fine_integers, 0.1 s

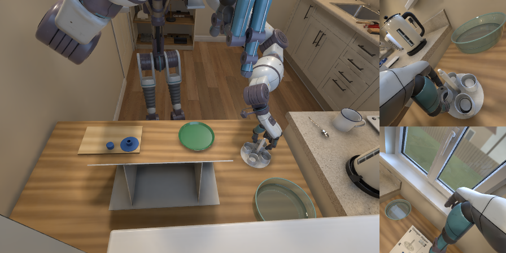R 767 5 601, 0 0 -100, 100 0 0, 83, tips 21 -14 152, 22 125 154, 9 55 93. L 661 351 46, -1 0 -100, -78 -62 1, 23, tips 21 -27 153, 22 -86 155, 9 -55 79. Base. Camera 1060 -165 761, -61 23 -76, 28 96 6
76650,463,60103,-22187,-22197,10,8337,2143,-1376,15185,2199,12547,15411,851,5456,9328,66123,35050,4622,28259,-13694,-150,2309,2144,-2728,15300,2233,-8632,15476,881,-5522,7867,0,0,0

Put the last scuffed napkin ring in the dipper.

76601,441,60152,-22187,-22198,9,8334,2125,-1353,15192,2184,12956,15254,833,5483,9276,66135,35050,3440,28282,-13700,-88,808,2321,-4333,14990,2528,-6996,15057,881,-5525,7857,2,1,0
